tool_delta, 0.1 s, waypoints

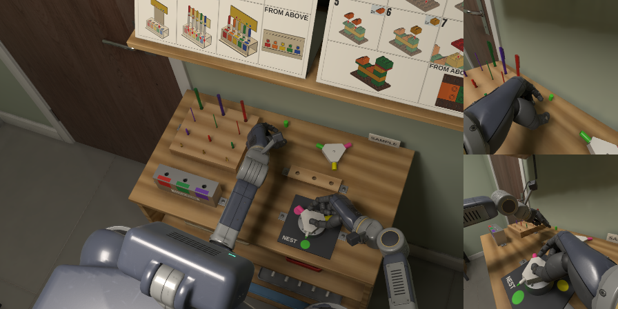R 24 1384 597, -77 63 12, -11 -31 94, 9, tips 19 30 124, 15 65 126, 7 43 74, -10 40 66, -22 39 60. L -57 1385 851, 56 72 40, 52 7 -85, 16, tips 15 -25 124, 15 -68 125, 6 -44 74, -10 -40 66, -21 -39 59. Base. Camera 1445, -12 86 50, 99 14 0

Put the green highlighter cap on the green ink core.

R494498507500499500503t494497501i500500500m500500500r500500500l501501500 L501467522501502491501t499501500i499500500m500500500r500500500l499500500 B500500501
